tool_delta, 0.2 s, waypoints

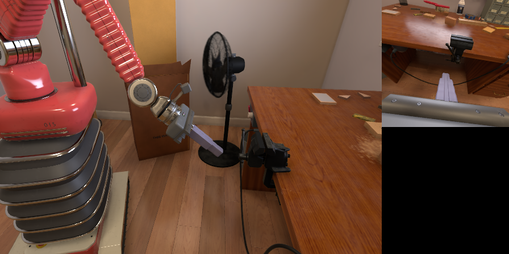R 80 386 521, 76 64 -9, -11 -1 -99, 0. Camera 1149, 0 50 86, 100 0 0

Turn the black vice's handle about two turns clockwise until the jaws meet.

R510496508500500500501
